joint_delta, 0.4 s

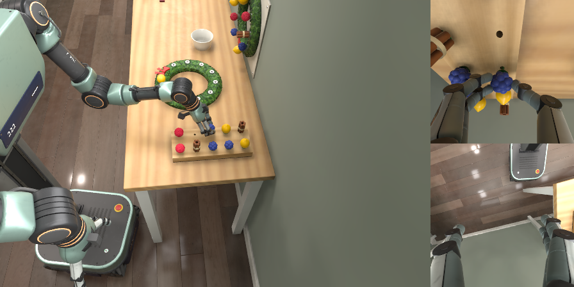R joints -14 144 126 -50 49 118, 397 -332 341, 0 0 -100, 0 100 0, 126, tips 0 -75 146, 12 74 147, -12 74 147. L joints 18 2 87 0 -77 -84, 621 264 78, 47 5 -88, -11 99 0, 30, tips 0 24 145, 12 -24 146, -12 -22 147. Torso joints 798. Base. Camera 644 -484 1048, 0 57 -82, 99 9 6

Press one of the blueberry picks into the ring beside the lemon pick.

L513501539501448499484t500471486i500524491m500523491 B500500500
